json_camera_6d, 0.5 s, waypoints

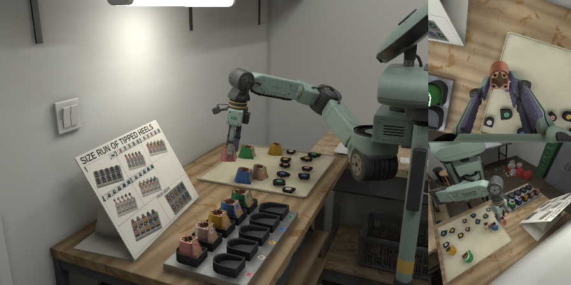R 61 19 1526, -13 94 32, 20 -29 93, 37. Base. Camera 1451, -2 -96 -29
{"arm": {"position": [0.061, 0.019, 1.526], "rotation": [-0.971, -0.183, 0.155, 0.204, -0.290, 0.935], "gripper": 0.037}, "base": [0.000, 0.000, 0.000]}

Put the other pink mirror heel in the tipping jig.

{"arm": {"position": [0.050, 0.080, 1.324], "rotation": [-0.950, -0.155, 0.272, 0.306, -0.277, 0.911], "gripper": 0.026}, "base": [0.000, 0.000, 0.000]}
